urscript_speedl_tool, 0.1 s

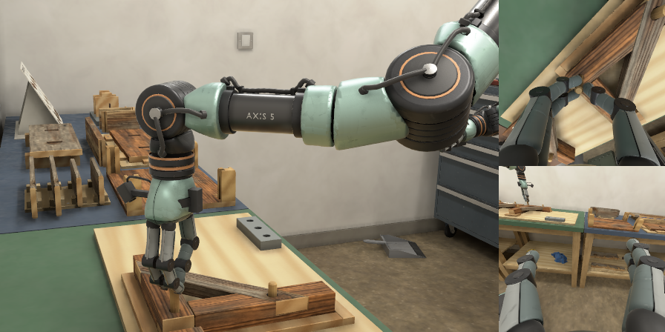R 474 307 1564, -92 16 -36, -39 -14 91, 126, tips 0 -75 146, 12 74 147, -12 74 147. L -98 348 760, 1 100 -1, 42 0 91, 2, tips 0 10 145, 12 -8 146, -12 -10 147. Base. Camera 1304, 0 24 97, 100 -1 0

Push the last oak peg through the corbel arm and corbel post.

speedl(in_tool([0.000, 0.000, 0.000, 0.00, 0.00, 0.00]), a=5) # right
rq_move(0) # right
set_thumb([0.000, 0.000, 0.000]) # right
set_index([0.000, 0.000, 0.000]) # right
set_middle([0.000, 0.000, 0.000]) # right
speedl(in_tool([-0.001, 0.003, 0.027, 0.00, 0.00, 0.00]), a=5) # left
rq_move(255) # left
set_thumb([0.000, 0.000, 0.000]) # left
set_index([0.000, 0.000, 0.000]) # left
set_middle([0.000, 0.000, 0.000]) # left
set_base([0.000, 0.000, 0.00])
